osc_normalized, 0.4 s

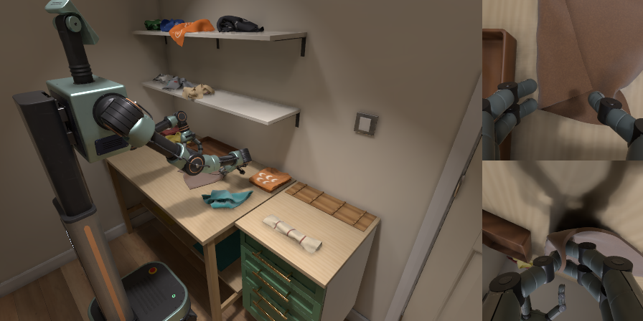R 601 -61 62, 5 77 -64, -88 -26 -39, 0, tips 0 -6 145, 12 7 148, -12 5 147. L 573 166 92, 8 -38 -92, -100 0 -8, 54, tips 0 36 145, 12 -35 147, -12 -35 147. Base. Camera -213 -1068 816, 60 64 -48, 72 -70 -3

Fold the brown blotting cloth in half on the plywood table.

[0.002, 0.001, -0.002, 0.000, 0.000, 0.000, 1.00, 0.000, 0.000, 0.000, 0.000, 0.000, 0.000, 0.000, 0.000, 0.000, -0.010, -0.007, -0.001, 0.014, -0.011, 0.028, 0.13, 0.000, 0.000, 0.000, 0.000, 0.000, 0.000, 0.000, 0.000, 0.000, 0.000, 0.000, 0.000]
